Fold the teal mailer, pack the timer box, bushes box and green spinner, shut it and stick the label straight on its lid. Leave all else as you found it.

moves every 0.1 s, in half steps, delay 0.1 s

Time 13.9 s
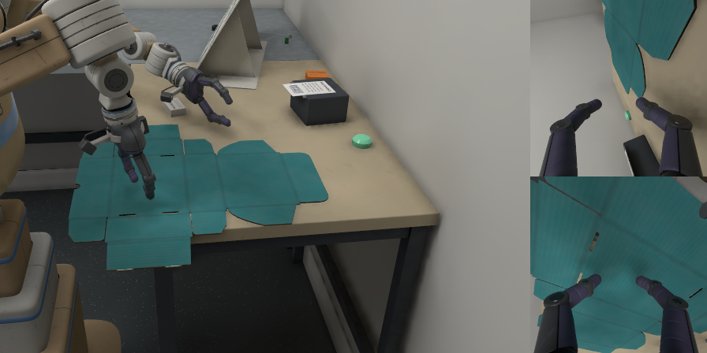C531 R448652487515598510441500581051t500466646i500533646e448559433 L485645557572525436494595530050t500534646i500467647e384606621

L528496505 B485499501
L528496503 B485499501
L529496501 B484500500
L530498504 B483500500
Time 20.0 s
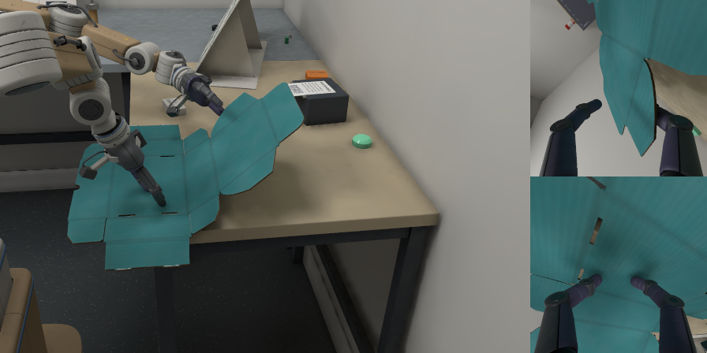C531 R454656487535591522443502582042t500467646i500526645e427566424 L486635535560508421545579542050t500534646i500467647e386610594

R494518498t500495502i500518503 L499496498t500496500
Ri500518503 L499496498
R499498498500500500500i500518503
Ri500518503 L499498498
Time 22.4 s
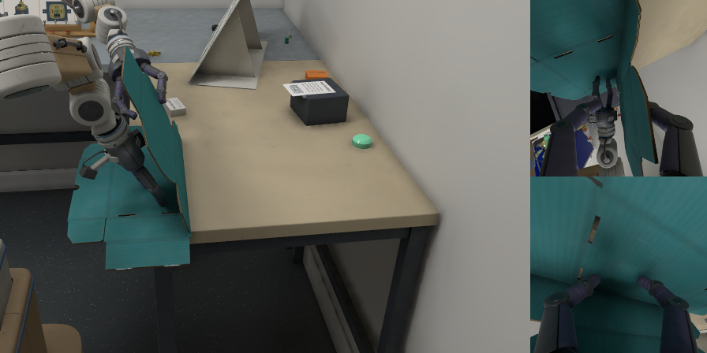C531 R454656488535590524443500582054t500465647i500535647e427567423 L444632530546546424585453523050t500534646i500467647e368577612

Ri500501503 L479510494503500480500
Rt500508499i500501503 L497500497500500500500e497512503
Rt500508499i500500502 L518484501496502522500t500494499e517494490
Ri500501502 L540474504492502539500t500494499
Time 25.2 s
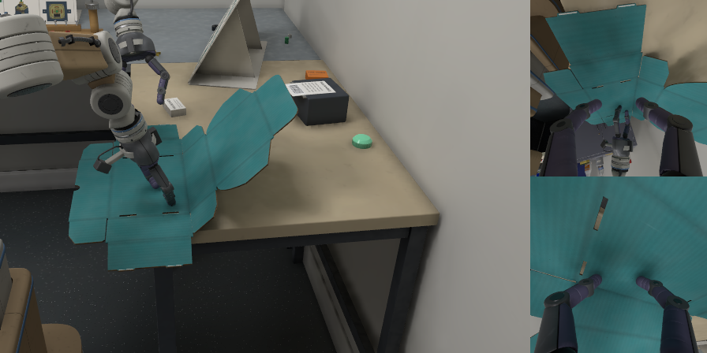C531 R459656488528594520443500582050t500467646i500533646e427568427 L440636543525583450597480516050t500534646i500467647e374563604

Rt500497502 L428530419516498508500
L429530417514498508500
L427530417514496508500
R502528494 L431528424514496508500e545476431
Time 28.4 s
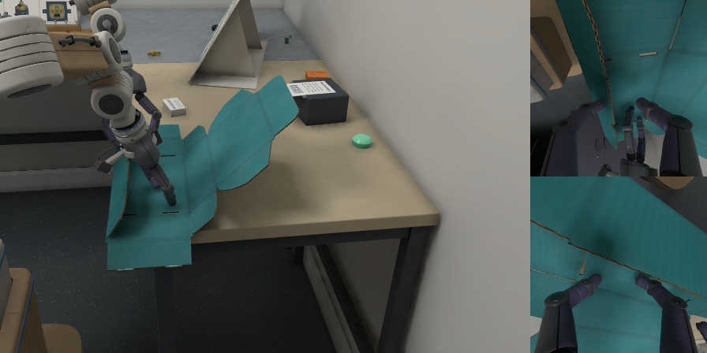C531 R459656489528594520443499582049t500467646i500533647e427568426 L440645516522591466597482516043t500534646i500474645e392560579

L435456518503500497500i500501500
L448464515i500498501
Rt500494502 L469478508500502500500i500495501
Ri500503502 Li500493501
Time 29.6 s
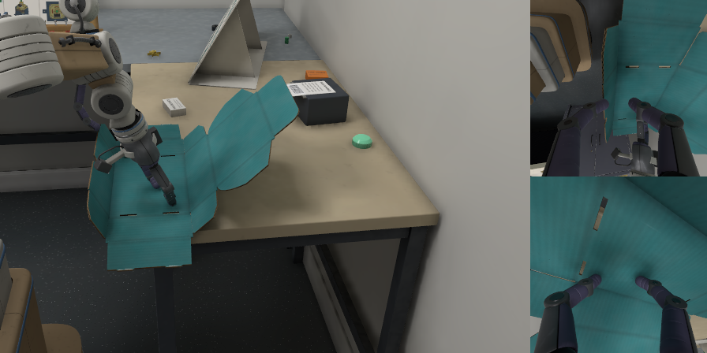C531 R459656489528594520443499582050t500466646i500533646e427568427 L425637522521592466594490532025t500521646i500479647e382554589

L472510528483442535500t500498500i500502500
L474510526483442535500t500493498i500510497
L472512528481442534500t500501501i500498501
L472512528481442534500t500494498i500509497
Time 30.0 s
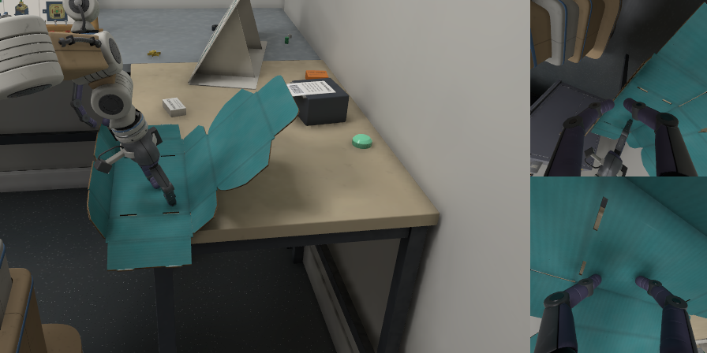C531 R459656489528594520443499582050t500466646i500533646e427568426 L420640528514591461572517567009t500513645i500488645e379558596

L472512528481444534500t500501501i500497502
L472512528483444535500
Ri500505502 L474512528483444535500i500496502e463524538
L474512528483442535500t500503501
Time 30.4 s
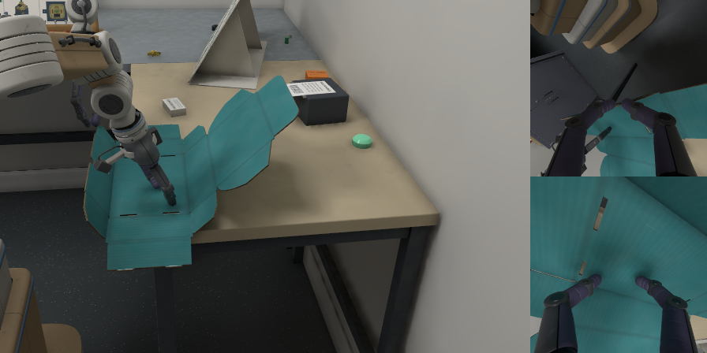C531 R459656489528594520443499582050t500466646i500533646e427568426 L414643534510588454532541585009t500513645i500487646e372565606

Rt500495502 L474514526483442535500
L480520522484450531500t500501500
L494536507489470518500
L507548496
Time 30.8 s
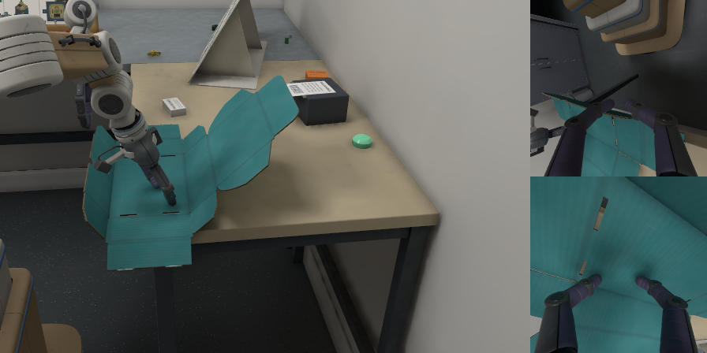C531 R459656488529594520444500583050t500467646i500533646e427568426 L409647540509584446488554583012t500515646i500486647e364571613

L519552491
L528540497
L541512509
L551486518e519486484
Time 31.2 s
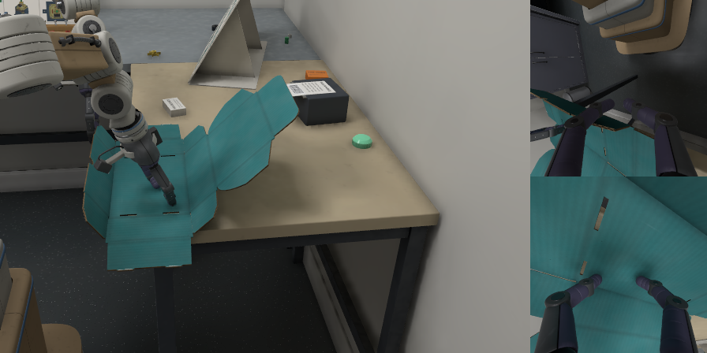C531 R459656488529594520444500583050t500467646i500533646e427568426 L413656539509584446486555582012t500515646i500486647e368577612

L560478516
L564480507
L566486495
L563490481502500501500
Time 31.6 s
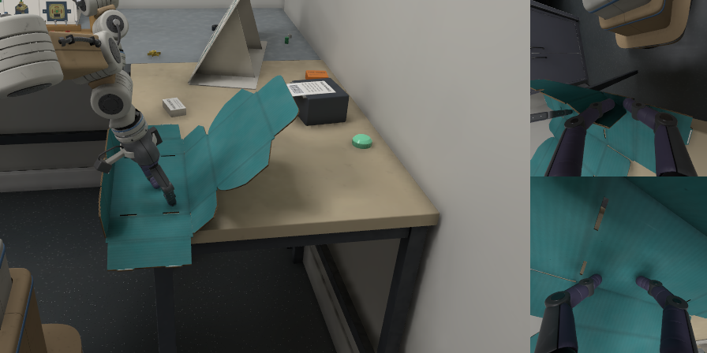C531 R459656488529594520444500583050t500467646i500533646e427568427 L426653542509584446486555583012t500515646i500487647e374575608

L557494465506498502500i500499500
Rt500494501 L546496452512498501500
L530498440516500502500
L513500435516500502500
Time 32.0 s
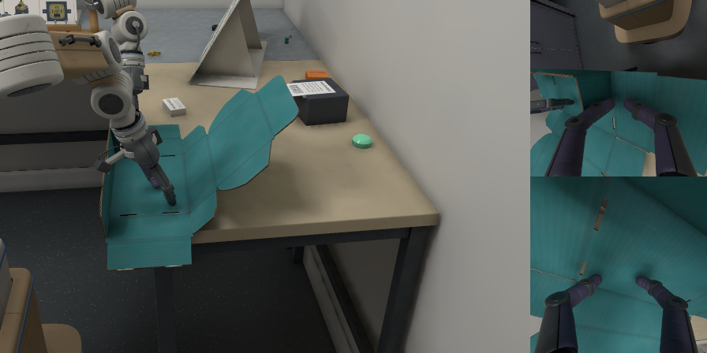C531 R459656488529594520444500583050t500467646i500533646e427568426 L437652535508587451485550585011t500515646i500487646e384573598

L496502431516500502500e537480439
Rt500494502 L484506436516498502500i500498500
Ri500504503 L477506446512500501500
L479504461508500500500i500498501
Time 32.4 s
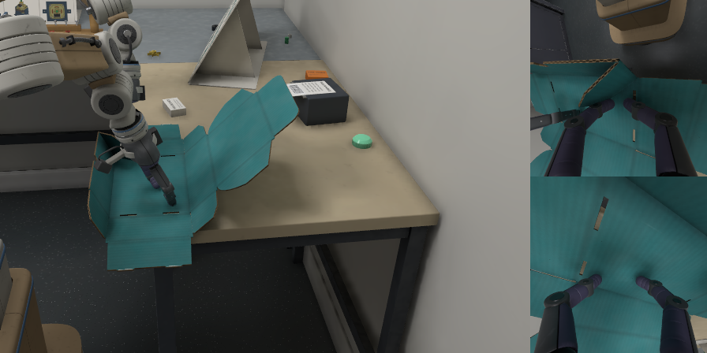C531 R459656488528594520443500582050t500467646i500533646e427568426 L436654522506592461484540590012t500515646i500487646e392569586

L487502480
L497498497
L506494516496500499500
L514490533494500498500
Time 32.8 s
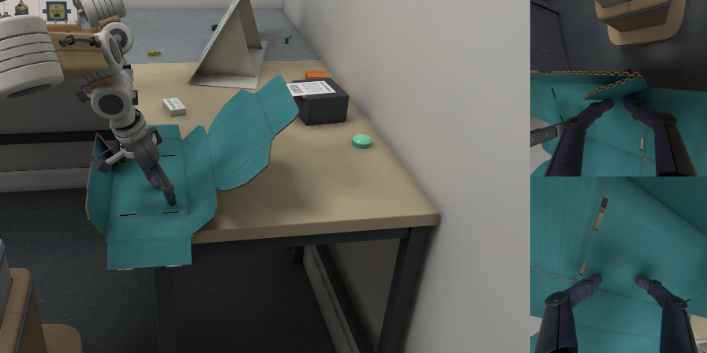C531 R459656488528594520443499582049t500467646i500533647e427568426 L434654519506593463485538591013t500515646i500485647e394569582

L520486549492500500500
Ri500505502 L522484564488500499500
L518486579480500497500i500501500
L518492589476500496500
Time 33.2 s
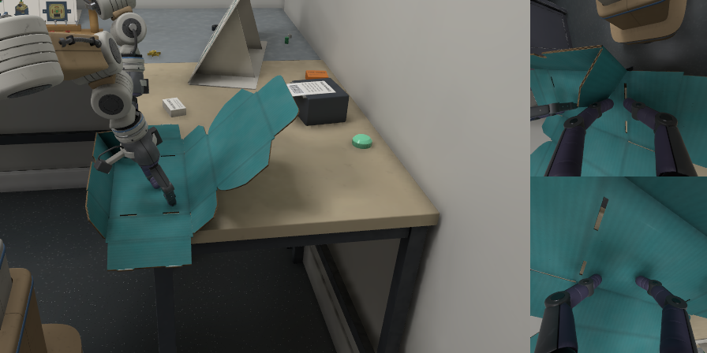C531 R459656488528594520443499582049t500467646i500533647e427568426 L438652528507590457485543589013t500515646i500485647e390570590

L533498594483500495500
L552502586
Rt500494501 L568502572500500494500
L581502561503500488500
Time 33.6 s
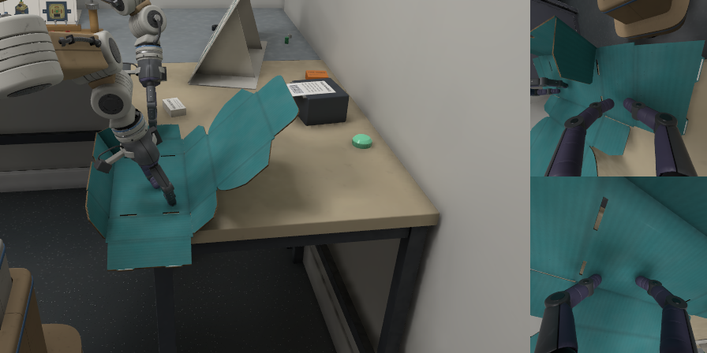C531 R459656489529594520443500583049t500467646i500533647e427568426 L447651548510584446486555583012t500515646i500486647e385574598

L588504550504500485500
L591504539505498483500
L593506523505496481500
L587506500507496481500
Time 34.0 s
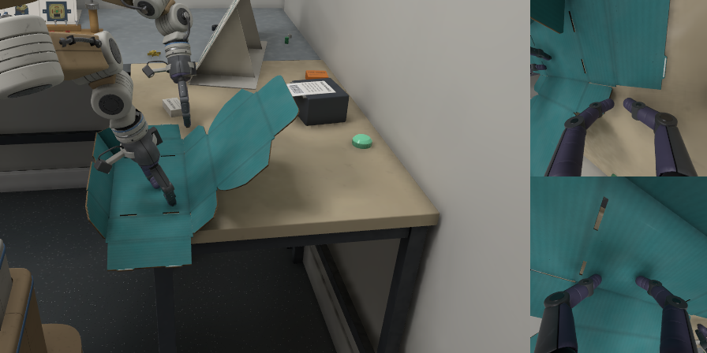C531 R459656489528594520443499582050t500467646i500533646e427568426 L462652558517583447491554583012t500515646i500486647e393578589

L557506463506498487500e525520453
L526502443502498494500
L484500452499500504500
L456496472497502510500
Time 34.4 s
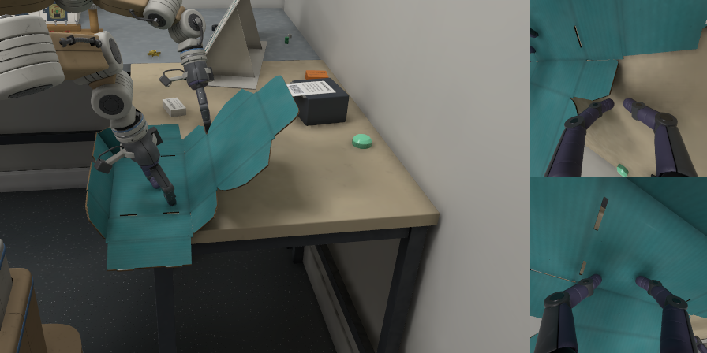C531 R459656488528594520443499582050t500467646i500533646e427568426 L475653552525583450495553585012t500515646i500486647e399582579

Ri500506502 L439492482496502515500
L431496478497502520500
Rt500495502 L439490473498502516500
L443490466498502514500i500499500
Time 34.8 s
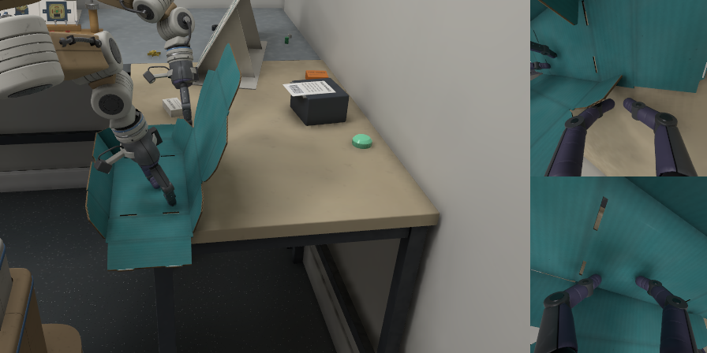C531 R459656489528594520443499582050t500467646i500533646e427568426 L463652549516584448489554583012t500515646i500487647e395578585

L453490459501500513500
L465492453504500509500
L475494452507502504500
L486494459508502502500
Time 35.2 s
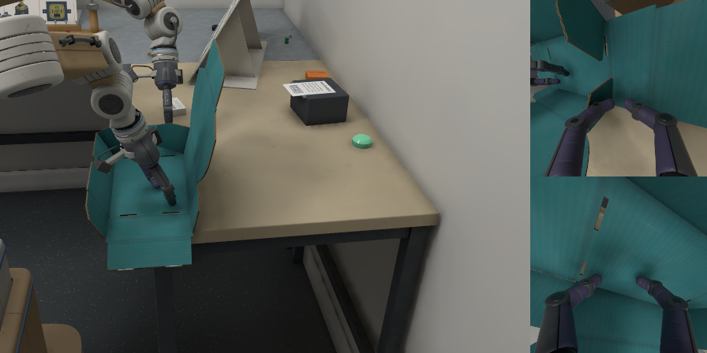C531 R459656488529594520443500582050t500467646i500533646e427568426 L454651541509585448485552584011t500515646i500487647e392575588

Ri500505503 L494494476i500498500
hold
hold
hold
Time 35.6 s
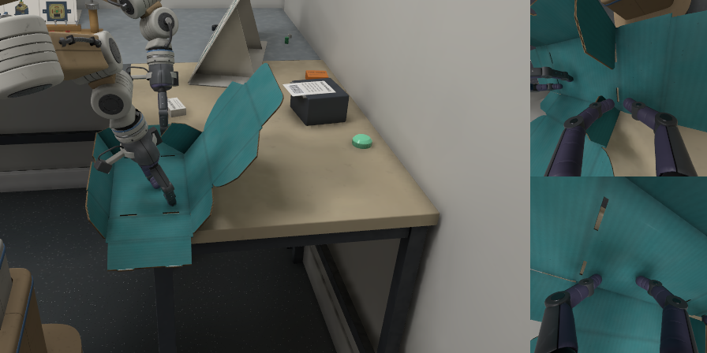C531 R459656488529594520443500582050t500467646i500533647e427568426 L453650537509587451486550585012t500515646i500486646e393573586

Rt500494501
L499500498
L501500498
L501500498
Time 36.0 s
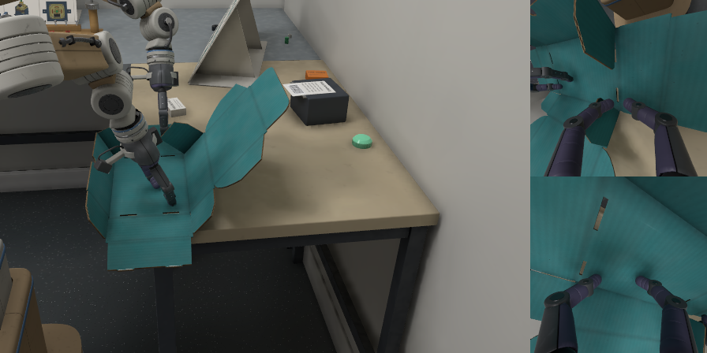C531 R459656489528594520443499582050t500467646i500533647e427568426 L453650537508587451486550585013t500515646i500486646e393573586

Ri500506502
hold
hold
Ri500506502 L508498469510500503500t500509500i500490500
L522502442520498503500t500519500i500477500
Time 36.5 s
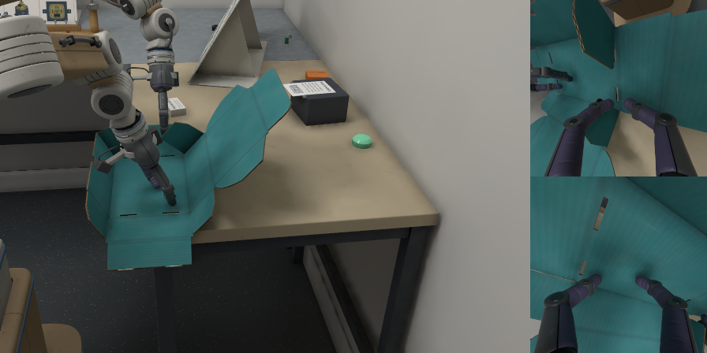C531 R459656488528594520443499582050t500467646i500533646e427568426 L453650537508587451486550585013t500515646i500486646e393573586

L538512434520500503500i500475499
Rt500495502 L547522446516500502500i500478499
Ri500506503 L532518471510500501500t500503500i500486499
L510506494i500494499
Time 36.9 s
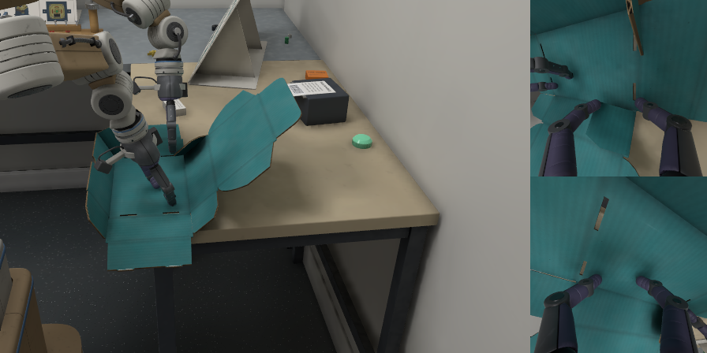C531 R459656488528594520443499582050t500467646i500534646e427568426 L460653526506592461484539591053t500533646i500463646e401574567

L490496516499500498500i500504500
L479488532494500498500i500509501
L470478544490500497500i500509501
L466470551490500499500i500506501e467478578
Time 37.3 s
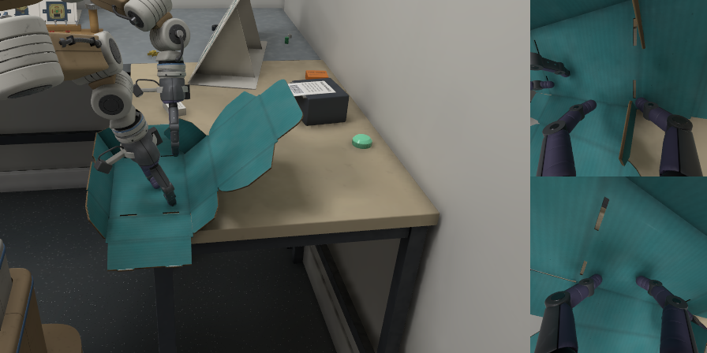C531 R459656488528594520443499582050t500467646i500534647e427568426 L459653528507592462485539591056t500533646i500461646e400573569

L462458558492500500500e458464574
Rt500494501 L459448562498504499500e457462561
L458456551507520489500e459460545
Rt500494501i500506502 L458470532515538481500e466460528
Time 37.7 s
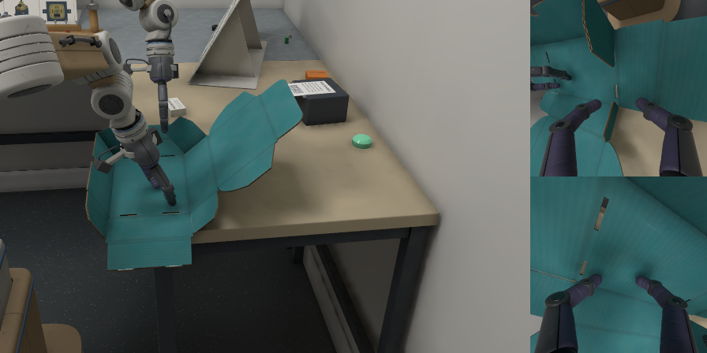C531 R459656488528594520443499582050t500467646i500533647e427568426 L452645540508590457486544589050t500534646i500467647e392567585

L458482518521550475500
L458486512524556471500
L458488510524558471500
Rt500494502 L458490510524560471500
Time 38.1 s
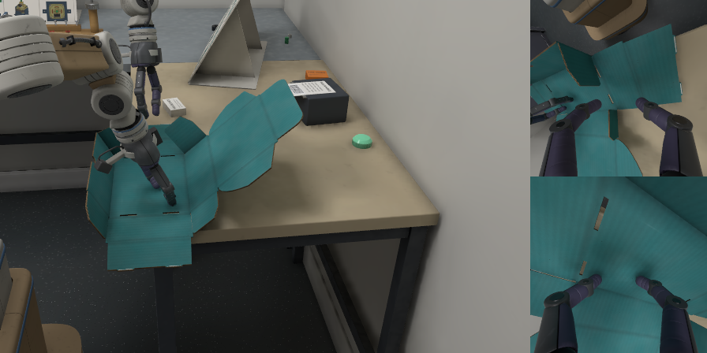C531 R459656488528594520443499582050t500467646i500533646e427568426 L443641546512593466522531592050t500534646i500467647e384559591

L458490510524558471500e469484523
L460490510524558471500e467486524
L463496509526556474500
L467504508529556475500
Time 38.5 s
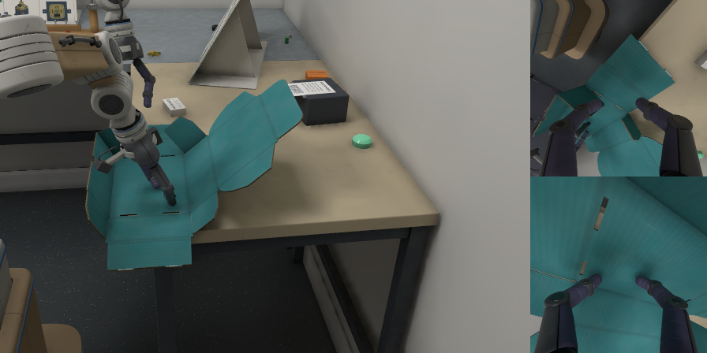C531 R459656488528594520443499582050t500467646i500533646e427568426 L436639548519595475559510580050t500534646i500467647e377554595

L474514505535556478500e498496499
L479522503538554481500
L483528502538552481500
L482530504539552479500
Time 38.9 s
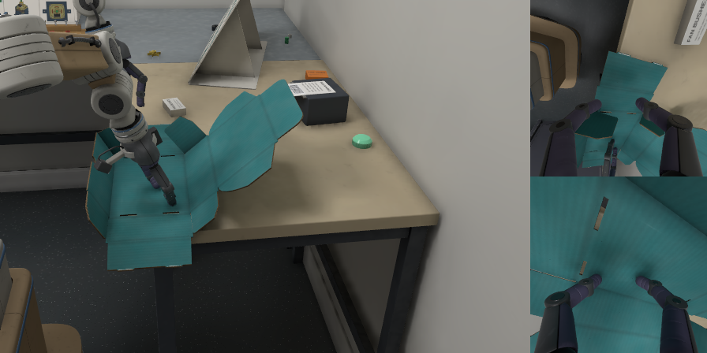C531 R459656488529594520443500582050t500467646i500533646e427568426 L429642550529595489587479544050t500534646i500467647e376553595

L482536504541550480500
L485544500539544479500e540524473
L497558497532532480500e554544467
L509564496524518481500e561564466
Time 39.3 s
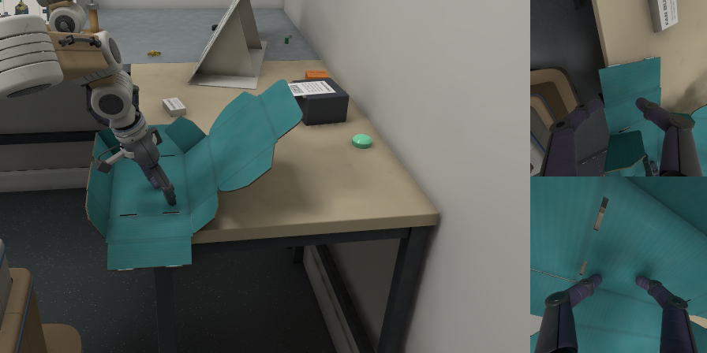C531 R459656488529594520443500582050t500467646i500533646e427568426 L426648552539592501592461506050t500534646i500467647e382554590

L523546498516512488500e542558482
L529520499508512492500e514534504
L523482500503520497500e481504532
L511448497498530501500
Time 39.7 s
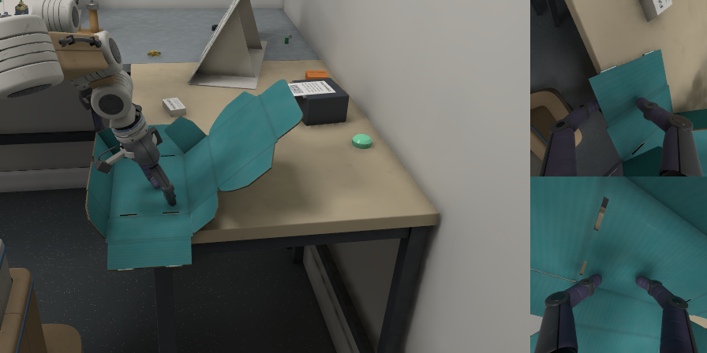C531 R459656488529594520443500582050t500467646i500533646e427568427 L430659552550586508586451485050t500534646i500467647e390565587

L503428488497540503500
L499422481497548503500
L500424469499548504500
L503432457501544502500
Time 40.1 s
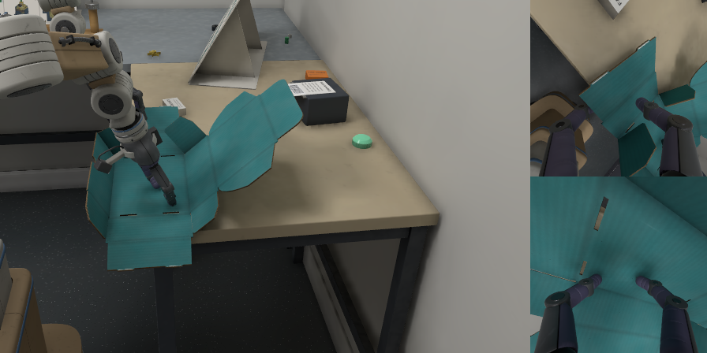C531 R459656488529594520443500582050t500467646i500533646e427568426 L432647550549587494580452463051t500534646i500466647e379560597

Rt500494501 L504436447502544501500i500502500
L503442441502542501500e493470486
L503452435502536501500
L505460427501532498500i500503499
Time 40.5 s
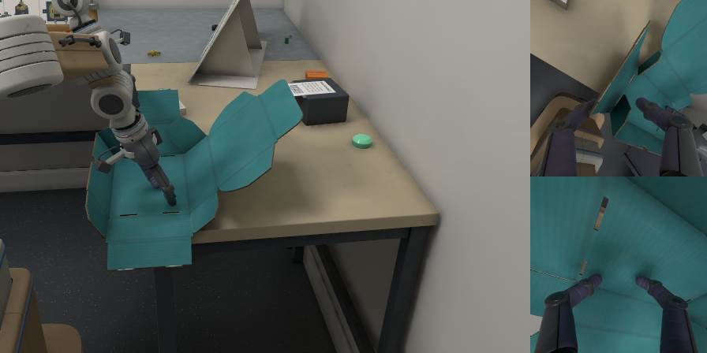C531 R459656488528594520443500582050t500467646i500533646e427568426 L432634539544587480565453440052t500534646i500465647e375555597

L506472423501528496500
L508482423501522496500i500503499
L508492430503516497500i500503499
L507498442503510497500
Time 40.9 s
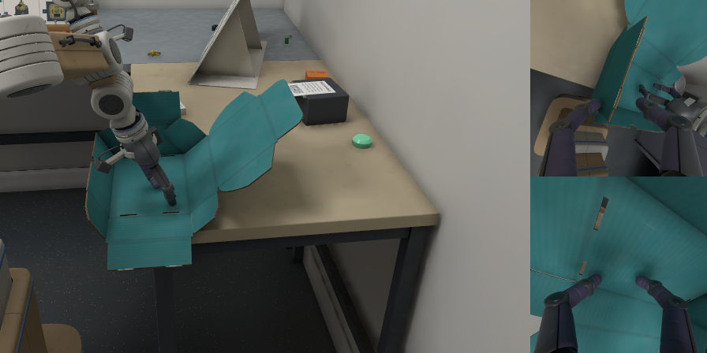C531 R459656488528594520443499582050t500467646i500533646e427568426 L433628526541587473552453428051t500534646i500466647e380551589

Ri500506503 L503500466i500504500
L500498492
L494498523499494502500e485496517
Rt500494502 L486498552499488504500e472498536
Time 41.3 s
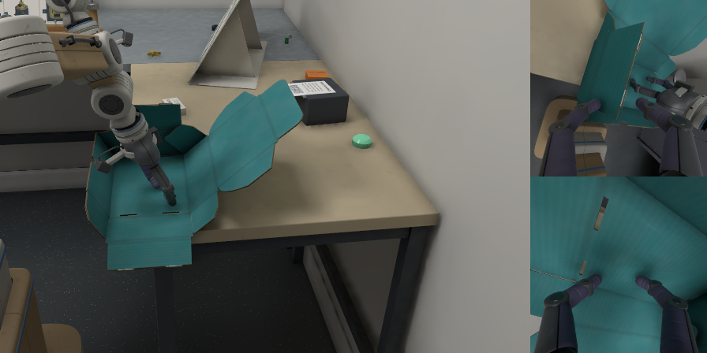C531 R459656488528594520443499582050t500467646i500533646e427568426 L434628517541587472546454424051t500534646i500466647e384550583

L474498574496478507500e459502553
L463500585496468509500e452502558
L456498581494458515500
L454492573492448521500i500499500
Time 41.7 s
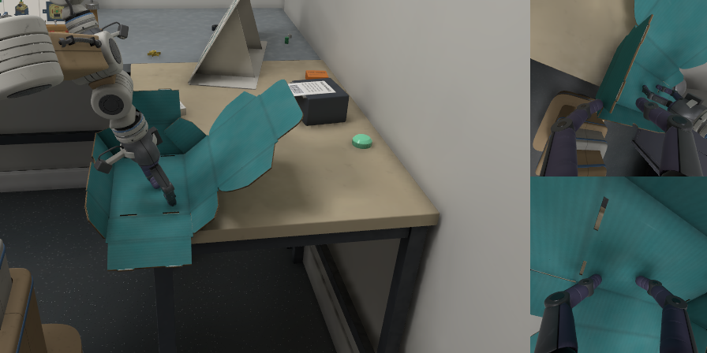C531 R459656488528594520443499582050t500467646i500533647e427568426 L431628528541588475556454431048t500534646i500469647e376550593

L465482555491444527500i500498500
Ri500507502 L480474538487444532500
L491472525487446534500
L502476507488450530500i500499500
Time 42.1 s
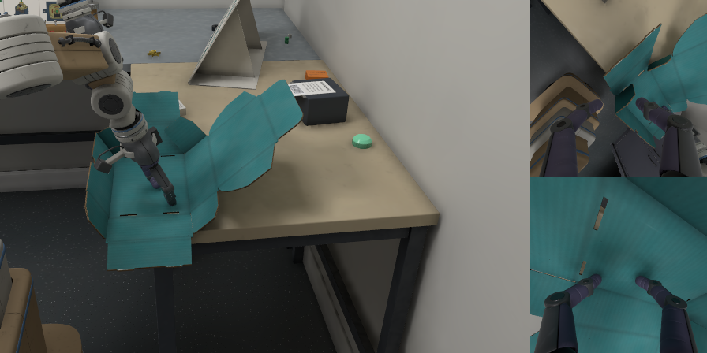C531 R459656488528594520443499582050t500467646i500533647e427568426 L422625544533593483586463465049t500534646i500468647e368549598

Rt500494501 L526486472491458525500
L550500437495468519500e564486424
L562508415496472515500
L562508413496474514500
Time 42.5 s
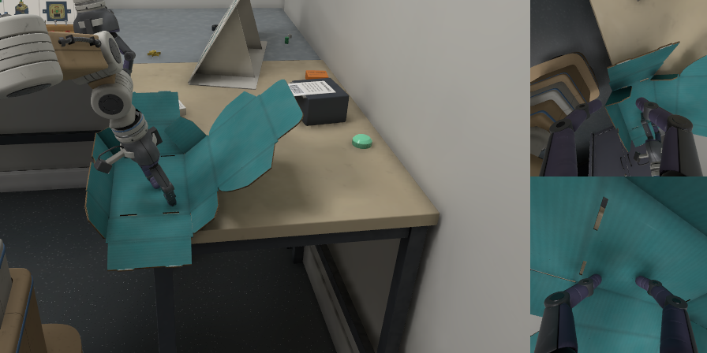C531 R459656489528594520443500582050t500467646i500533646e427568426 L427623539520597484598479496050t500534646i500467647e376546589

Rt500494502 L562512413496474514500
L561518419496476514500
L557540432496484514500
L551564449496494514500
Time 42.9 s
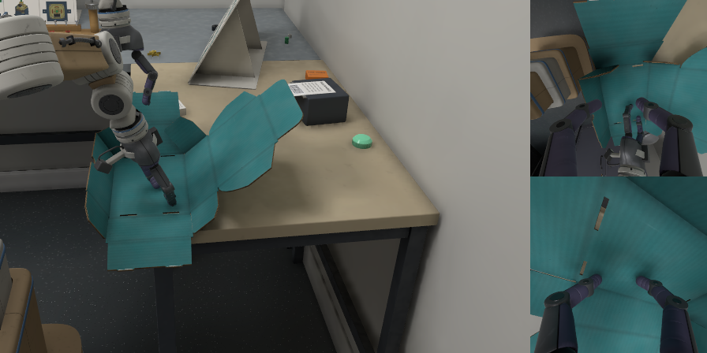C531 R459656488528594520443499582050t500467646i500534646e427568426 L440626521511598485598491515050t500534646i500467647e390549568

L546582460496500515500
L539586469496504515500
L526586480
L513578491
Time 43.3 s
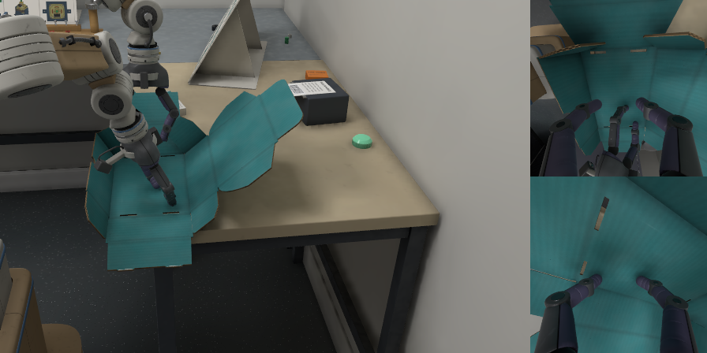C531 R459656488529594520443500582050t500468646i500534646e427568426 L449641512499598482599504517050t500534646i500467647e399562550

L502562499501500498500
Ri500505503 L499550502
L499534502
R498524493 L500524500
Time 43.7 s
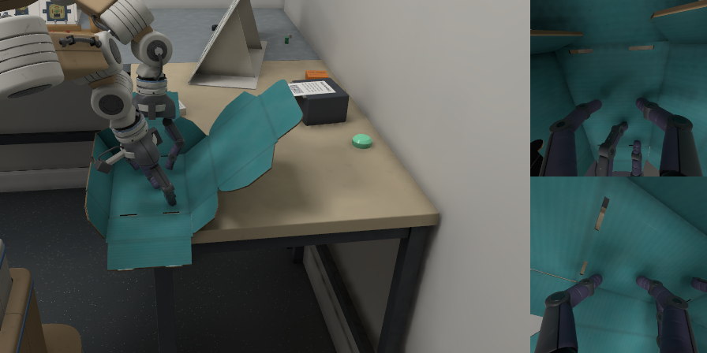C531 R459656488529594520443500582050t500468646i500534646e427568426 L450655511499598482599504516050t500534646i500467647e402571548

R494510490t500493501 L498518499
R493496486
R492494490i500504501 L494516500t500504502
Rt500503499 Lt500505502
